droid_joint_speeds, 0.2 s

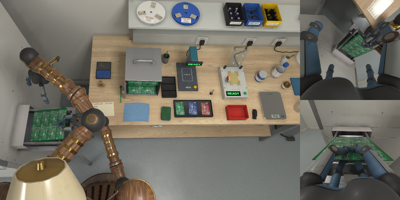R joints -59 7 40 98 71 -75 61, 539 233 73, -1 98 -17, 72 -11 -69, 0, tips 0 -11 178, 10 -1 178, 0 9 178, -10 0 178. L joints -47 96 81 98 -97 -99 39, 704 235 337, 0 0 -100, 0 -100 0, 195, tips 0 110 179, 110 0 179, 0 -110 179, -110 0 179. Torso joints 428. Camera 101 -229 1574, 38 -8 -92, -3 -100 7

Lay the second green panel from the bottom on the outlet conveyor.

[0.02, 0.03, 0.00, -0.06, 0.00, -0.05, -0.01, 1.00, 0.000, 0.000, 0.000, 0.000, 0.000, 0.000, 0.000, 0.000, 0.000, 0.000, 0.000, 0.000, 0.00, 0.00, 0.00, 0.00, 0.00, 0.00, 0.00, 0.00, 0.000, 0.000, 0.000, 0.000, 0.000, 0.000, 0.000, 0.000, 0.000, 0.000, 0.000, 0.000, 0.000]
